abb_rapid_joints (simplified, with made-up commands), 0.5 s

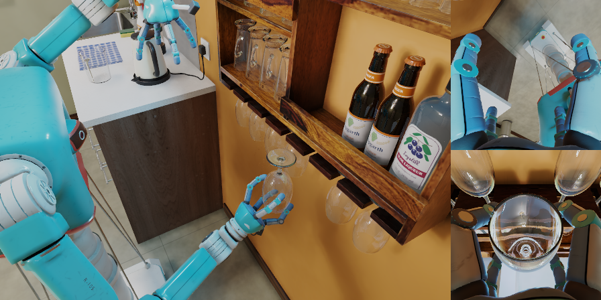R joints 11 37 -27 92 -110 -44 97, 554 -349 1009, 86 0 52, -37 70 61, 86, tips 0 -47 123, 45 0 123, 0 52 123, -52 0 123. L joints 122 21 -62 55 112 -115 159, 418 -15 1307, 0 0 -100, 0 -100 0, 126, tips 0 73 123, 73 0 123, 0 -73 123, -73 0 123. Torso joints 478. Camera 209 -775 1612, 33 69 -64, 89 -46 -4
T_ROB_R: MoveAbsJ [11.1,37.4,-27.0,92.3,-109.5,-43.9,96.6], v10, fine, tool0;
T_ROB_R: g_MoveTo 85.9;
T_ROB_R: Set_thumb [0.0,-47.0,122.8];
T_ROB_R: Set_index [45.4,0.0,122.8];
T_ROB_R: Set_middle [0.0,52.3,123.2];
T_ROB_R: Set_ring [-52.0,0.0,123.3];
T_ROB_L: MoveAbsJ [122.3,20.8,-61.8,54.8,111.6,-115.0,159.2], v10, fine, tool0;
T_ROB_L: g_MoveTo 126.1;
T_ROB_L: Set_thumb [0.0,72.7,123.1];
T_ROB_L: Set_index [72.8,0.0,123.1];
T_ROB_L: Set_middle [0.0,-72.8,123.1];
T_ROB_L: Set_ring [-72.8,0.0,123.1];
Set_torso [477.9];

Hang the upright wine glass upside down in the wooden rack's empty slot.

T_ROB_R: MoveAbsJ [15.3,36.8,-28.3,86.5,-110.3,-44.3,99.2], v50, fine, tool0;
T_ROB_R: g_MoveTo 70.8;
T_ROB_R: Set_thumb [0.0,-34.3,121.5];
T_ROB_R: Set_index [22.5,2.0,118.8];
T_ROB_R: Set_middle [-1.0,29.3,121.2];
T_ROB_R: Set_ring [-29.0,2.0,121.3];
T_ROB_L: MoveAbsJ [122.3,20.8,-61.8,54.9,111.6,-115.0,159.2], v10, fine, tool0;
